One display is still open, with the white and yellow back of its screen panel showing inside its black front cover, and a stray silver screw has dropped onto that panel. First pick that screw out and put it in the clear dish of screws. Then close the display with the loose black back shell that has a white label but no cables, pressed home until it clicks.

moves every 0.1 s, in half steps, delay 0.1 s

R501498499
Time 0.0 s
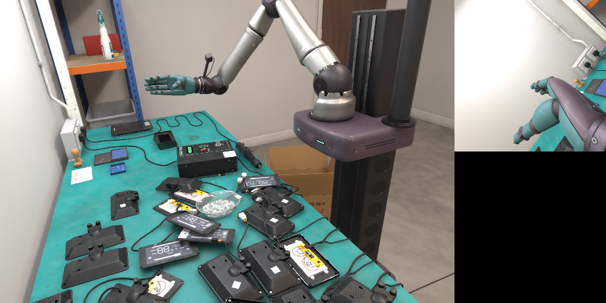C524 R440549514454492412412489547096t515488623i521606624m504606625r487607622l472604602e543492539

Rm500498500
Ri498500500m500481499r500489501l500498501
Ri496500500m500456485r500458494l502476507
Ri495500500m502445462r502437467l506446496
Rm502460457r503451448l507440468
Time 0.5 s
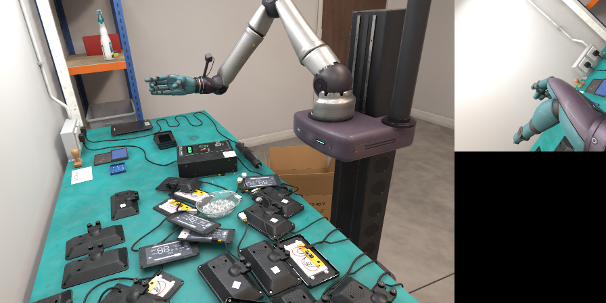C524 R440549514454492412412489547080t515488623i517606624m504560608r488561612l474575609e543492539

Ri498500500m502484470l505463455
Rm501496488l501490466
Rm500499494l500500486
Rm500500495r500500495l500501494
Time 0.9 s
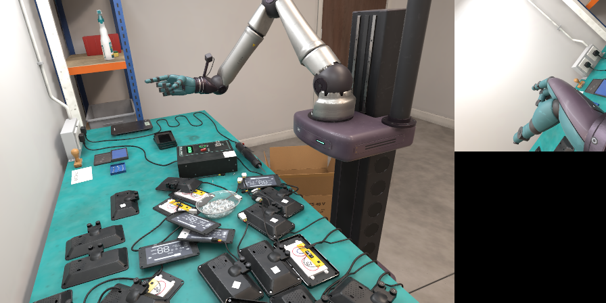C524 R440549514454492412412489547072t515488623i515605624m506543578r490540571l478538563e543492539

Re512508516
Re530524543
R503500500e546540566
Re555554577
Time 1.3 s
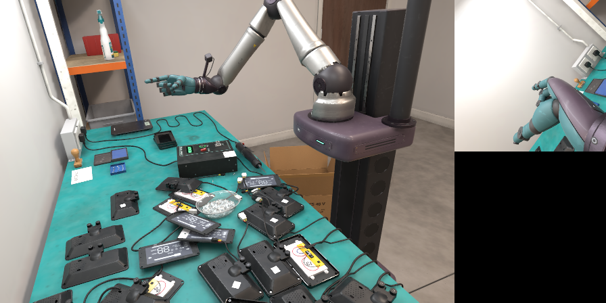C524 R440549513454492412412489547072t515488623i515606624m506544574r490540566l479539560e547495545

Re557564578
Re558572577
Re557582575
Re554590570
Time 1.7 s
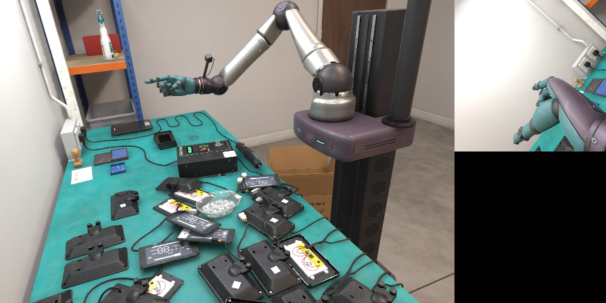C524 R440549514454492412412489547072t515488623i515606624m506544574r490540566l479539560e557507558

Re553600565
Re548606556
Re544612549
Re540618542
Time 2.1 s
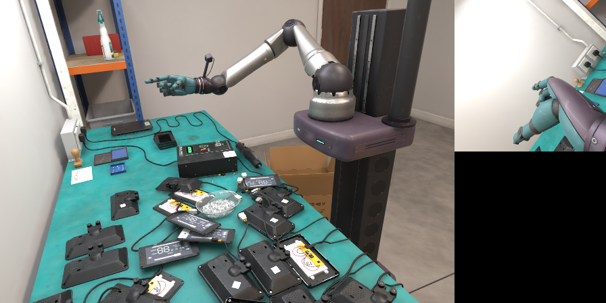C524 R440549514454492412412489547072t515488623i515606624m506544574r490540566l479539560e565524568

Re535614533
Re527612524
R503498497e519604515
Re516592509
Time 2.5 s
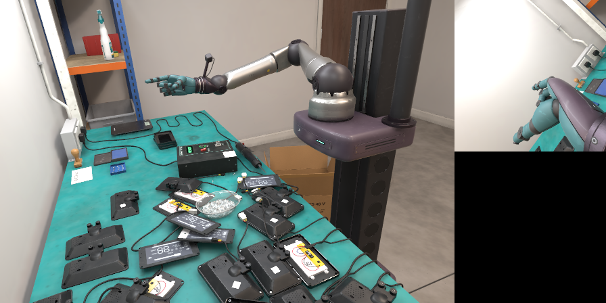C524 R440549514454492412412489547072t515488623i515606624m506544574r490540566l479539560e570543572

hold
R501498499
hold
R501498499
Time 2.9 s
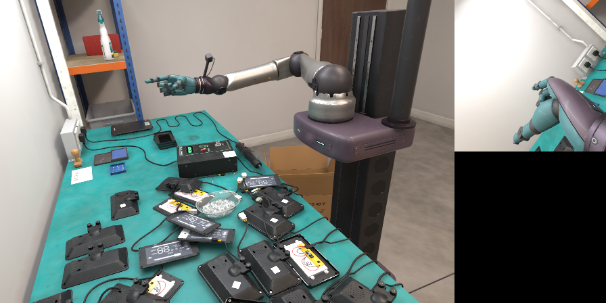C524 R440549514454492412412489547072t515488623i515606624m506544574r490540566l479539560e571550573

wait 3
R513508475506500497500t500502501i500498501
R525518450512500492500t500512501i500489501
R540528421518502487500i500488501e516586497
R548534406522502483500t500513501i500488498e510562496
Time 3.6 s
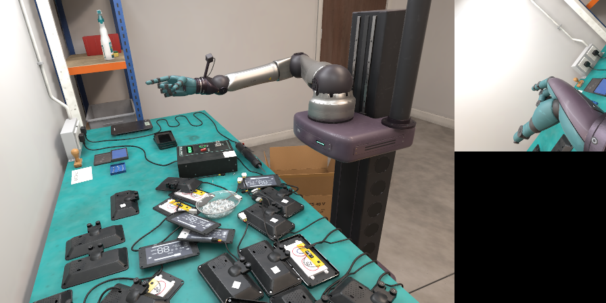C524 R442551509454496411412489546062t515493624i515597626m506544574r490540566l479539560e573556573

R554540395524502481500i500488488e504520499
R556542388528504480500t500503497i501486483
R562546374531504480500t500506492i501489486
R564544370529504482500t500510485i501490494
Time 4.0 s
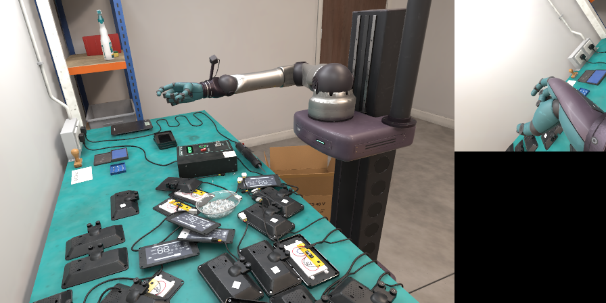C524 R450559493454514412411493546042t515505624i516579611m506544574r490540566l479539560e572556573

R560544381526502482500t501510485i501490499
R560544387526502482500t501511489i501488500e429446486
R565544390528502480500t501510495i501488500e416446478
R570544392527502479500t501510499i501495500e405448475
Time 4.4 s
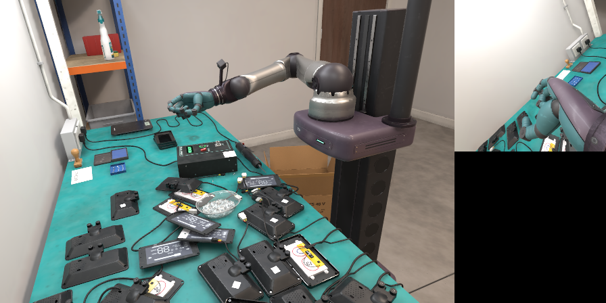C524 R460567473454532417412496547021t517519607i517566608m506544574r490540566l479539560e561548571

R578542395527502479500t501509500i501496500
R582542400525502480500t500507500
R587542406526502482500t500508499
R593542412525502483500t500502498i501494497m500500499r500500499l500500499e365458422
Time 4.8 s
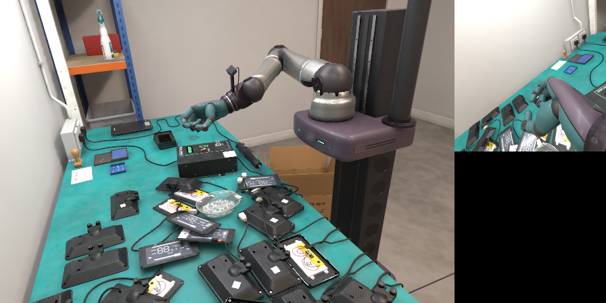C524 R472575455458549423412500548007t517530607i518560608m506544574r490540566l479539560e542539564

R598540418524502484500t501500500i499499500m500500501r500501500e361466405
R602538422522502483500t500502500i499501500m500500501e358474383
R606536426522502483500t500504499i500497499m500500499r500500499e357476362
R610534428522502483500t501511494i502489493m500500497r500500497l501501498e359484334
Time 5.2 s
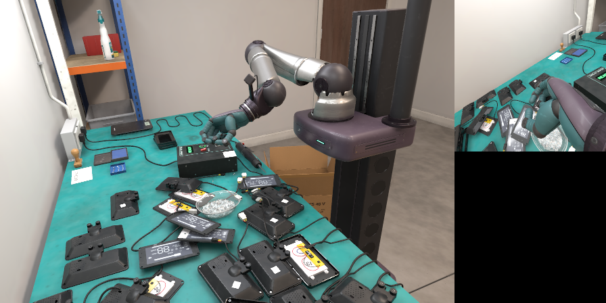C524 R489582442463562431413502549003t518533606i518559608m506544574r490541566l478539559e518534547

R611536430522500486500t500501500i500502500m500500501r500499500l501500501e369490309
R613536431522500486500m500500502r500500501l500500501e392468277
R613536431522502486500e423434255
R613536431522502483500e464414247
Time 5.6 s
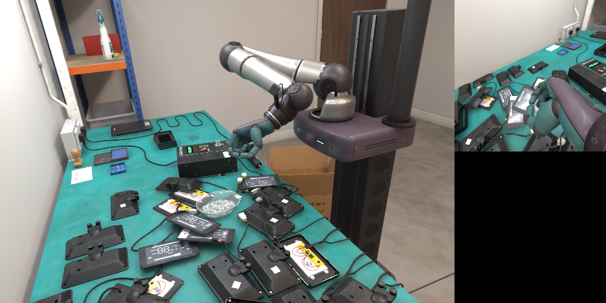C524 R507589430469573439413504550000t518536605i519559607m506543574r490540566l479539559e498529513

R613534431521502484500t500499501e499412254
R613534431521502484500e531420268
R611534432521502484500e560422288
R610536434521502484500e575436311
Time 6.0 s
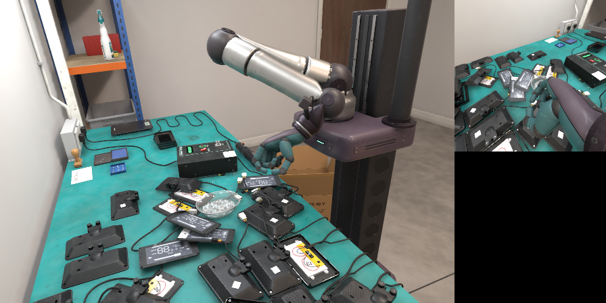C524 R526595418475582449414505551002t517534607i518560607m506543574r490540566l478539559e500515472

R601546442518502484500e568474339
R586556449516502485500e548522365
R557566468e524548401
R529568485e509554433
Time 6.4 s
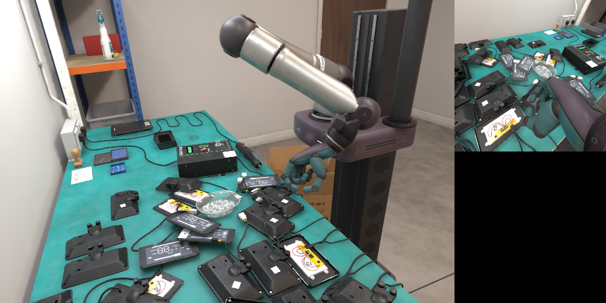C524 R542604408481589458415507553002t517534607i518560607m506543574r490540566l478539559e509514447

R511550498
hold
hold
R501500501500500500500
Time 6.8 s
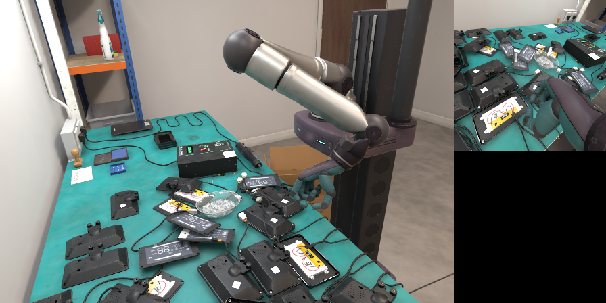C524 R544612407483590459416508553002t517534607i518560607m506543574r490540566l478539559e509519443

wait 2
R500498503
R500498500501500499500
R498504491507504496500
R497510479516510491500
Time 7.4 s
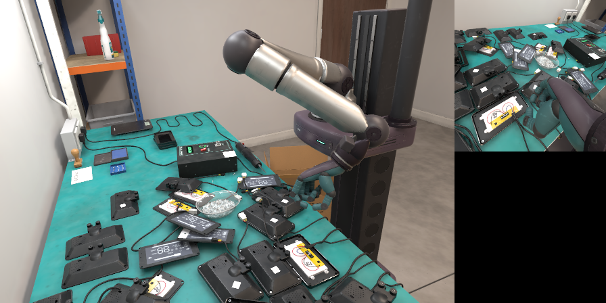C524 R544612407483590460416508553002t517534607i518560607m506543574r490540566l478539559e509519443

R495518467525514486500
R494524457532516482500
R493528453535518479500
R491530451536520481500e512532465
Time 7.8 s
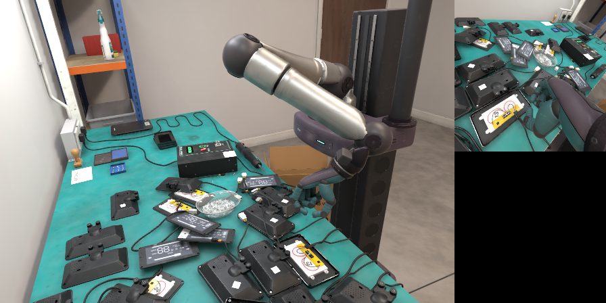C524 R543615402488596475421506561002t517534607i518560607m506543574r490540566l478539559e509524440

R490528453535520482500e521522460
R491528457532518482500e523520460
R493538468523514487500e516534464
R497546481515508492500e510538472
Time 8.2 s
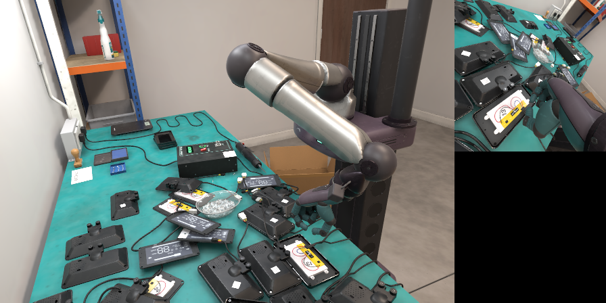C524 R542621394497600496429501570002t517534607i518560607m506543574r490540566l478539559e512528434

R499538493
hold
hold
hold
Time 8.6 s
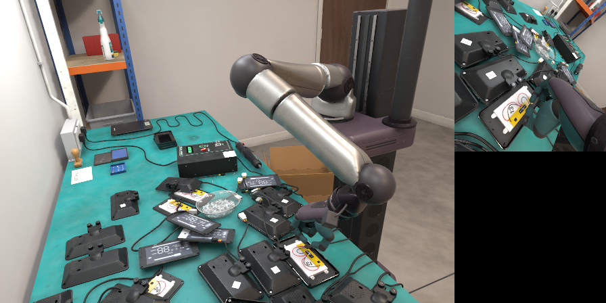C524 R541626393500600501430499572002t517534607i518560607m506543574r490540566l478539559e513532431

hold
hold
hold
R503496503
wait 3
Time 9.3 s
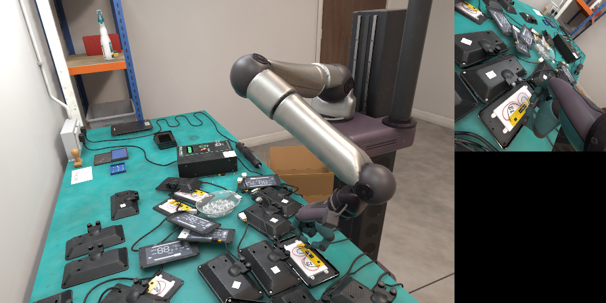C524 R542626393500600500430499572002t517534607i518560607m506543574r490540566l478539559e513532431

R500510503499500499500
R500520503
R500528503
R501526501
R501522501
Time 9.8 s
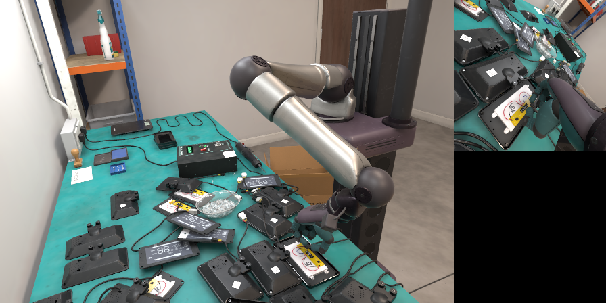C524 R542629393500600500430500572002t517534607i518560607m506543574r490540566l478539559e513534431

R500518503
R500516503
R501514501
R501510501
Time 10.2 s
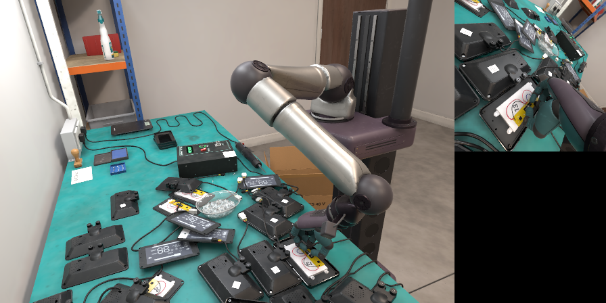C524 R541633393500600500430500572002t517534607i518560607m506543574r490540566l478539559e513536430

hold
hold
Rt500504501i500496501
hold
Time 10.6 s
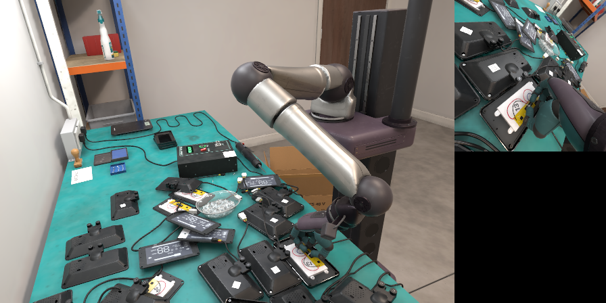C524 R541633393500600500430500572002t517535606i518560607m506543574r490540566l478539559e513536430

hold
Ri500496501
Ri500496501
Rt500497500i500496500
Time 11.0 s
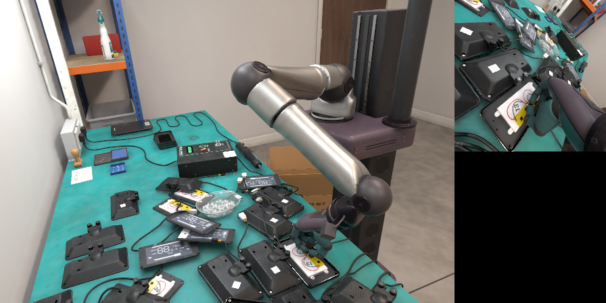C524 R541633393500600500430500572000t517538606i519557607m506543574r490540566l478539559e513536430

Ri500496500
Ri500496500
Rt500499501i500498501
Rt501502500i500499500m500500499
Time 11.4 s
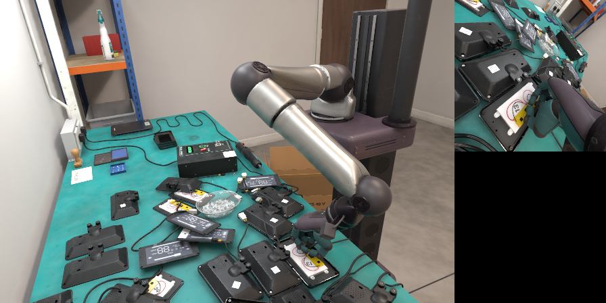C524 R541633393500600500430500572000t517537605i519553607m506543574r490540566l478539559e513536430

Rt501504499i500498499m500500497r500500497l501500497
hold
R501502501m500500497r500500497
R501496501m500500497r500500497l500500498
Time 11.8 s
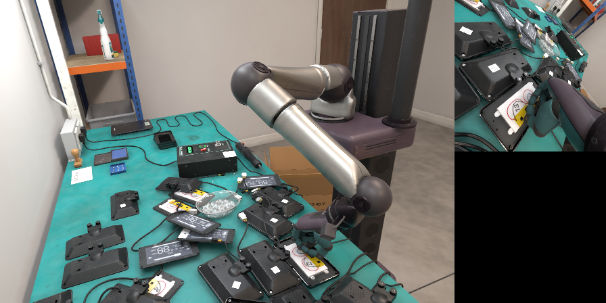C524 R541633393500600500430500572000t518539605i519553606m506543572r490540563l479539557e513536430

R501490501m500500497l500500498
R501482501m500500497r500500497l500500498
R503476503t500501500i500500501m500500497r500501498l500501498
R503474503
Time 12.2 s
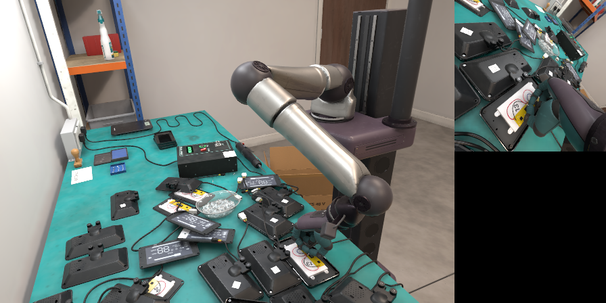C524 R541632393500600500430500572000t518539605i519552606m507544568r491540560l479539554e513534431

R501474501l500501500
R500470503i500499500m500500501r499501501
R500468503
R500466503
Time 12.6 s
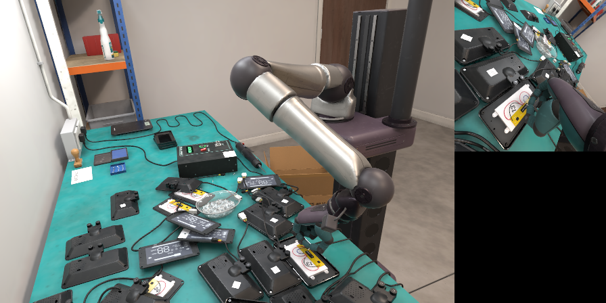C524 R541627393500600500430500572000t518539606i519552607m507544567r490541560l478541554e513531432

R501470501
R501472501
R501480501l501500501
R500488503m500500501
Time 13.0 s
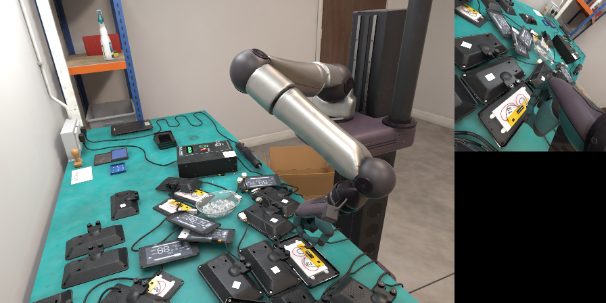C524 R541622393500600500430500572000t518539606i519552607m507544567r490541560l478541554e513528433

R500494503
hold
hold
hold
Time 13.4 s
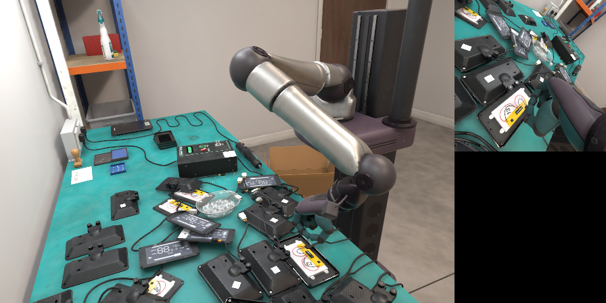C524 R541621393500600500430500572000t518539606i519552607m507543568r490542560l479541555e513528433

R483482518e485492522
R465468536
R442456558499500501500
R427458574496500504500
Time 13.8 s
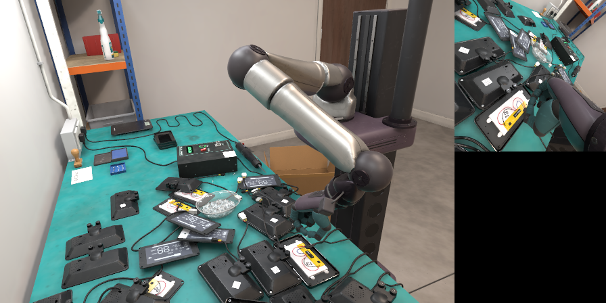C524 R538618396500600500430500572000t518539606i519552607m507543568r490542560l479541555e509524439

R416470586494502508500l500499500
R409484593491502511500r500500501e464456610
R407494597489502512500m500500501e468464614
R404498597488502514500l501500501e474466618
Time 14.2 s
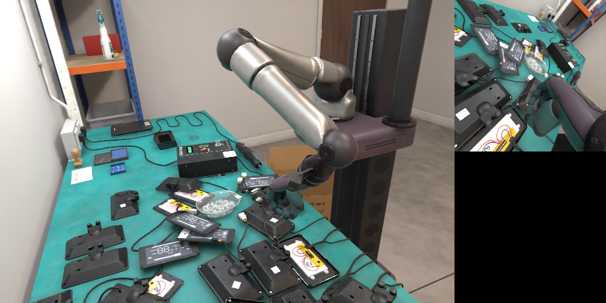C524 R524614410496600496431500572000t518539606i519552607m507543568r490541561l478540555e503516458

R404498600488502514500e484464619
R404498600488502514500r500499501e492464620
R404498600488502514500m500500501e501464620
R405500598488502514500e506468618
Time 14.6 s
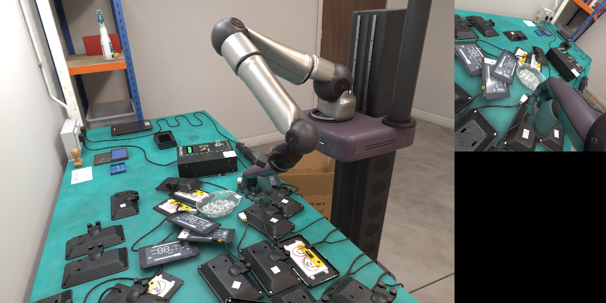C524 R507614426488599489432500573000t518539606i519552607m507543569r490541562l479540556e502510478

R409510593489502512500e508480608
R416520586492502510500e508492592
R431530570
R447534555
